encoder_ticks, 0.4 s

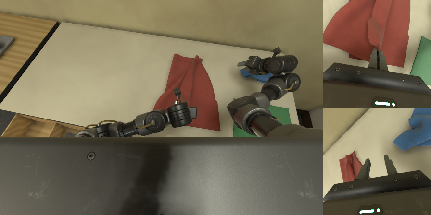R joints 36 4 61 74 -69 -80 33, 630 -452 269, 61 20 -77, -23 -88 -42, 40. L joints 22 0 -72 109 -2 -94 73, 368 -112 262, 44 -25 -87, -12 -97 22, 4. Torso joints 825. Base. Head 0 66. Camera 110 0 876, 41 0 -91, 0 -100 0
2460,2092,2743,2887,1261,1138,2424,40,2298,2044,1227,3285,2025,978,2879,4,825,0,0,2048,2048,2798

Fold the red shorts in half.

2462,2092,2756,2892,1249,1132,2427,40,2304,2077,1226,3315,2040,961,2909,0,825,0,0,2005,2049,2797
